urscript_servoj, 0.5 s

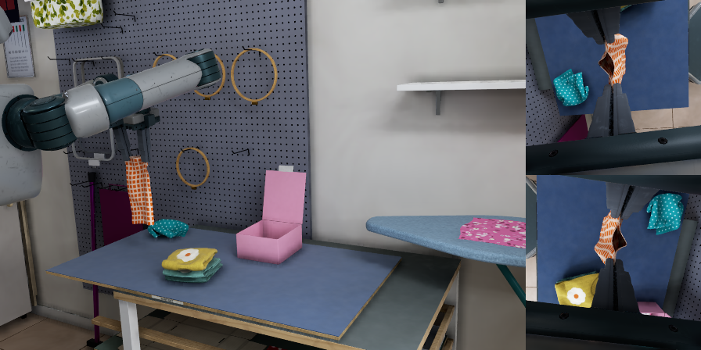R joints 108 26 -101 108 97 -74 -9, 588 -49 381, 15 11 -98, 99 -2 14, 2. L joints 86 23 -72 107 84 -100 -9, 588 37 381, 14 -11 -98, -99 -1 -14, 2. Torso joints 744. Base. Camera -739 -1284 657, 85 49 -20, 49 -87 -4
servoj([1.8800, 0.4615, -1.7623, 1.8871, 1.6884, -1.2996, -0.1540]) # right
rq_move(251) # right
servoj([1.4960, 0.4088, -1.2510, 1.8665, 1.4606, -1.7370, -0.1492]) # left
rq_move(251) # left
set_torso([0.744])
set_base([0.000, 0.000, 0.0000])

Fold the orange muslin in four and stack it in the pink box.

servoj([1.8793, 0.4681, -1.7621, 1.8901, 1.6886, -1.2982, -0.1573]) # right
rq_move(255) # right
servoj([1.4973, 0.4044, -1.2524, 1.8626, 1.4605, -1.7388, -0.1487]) # left
rq_move(255) # left
set_base([0.000, -0.019, 0.0001])
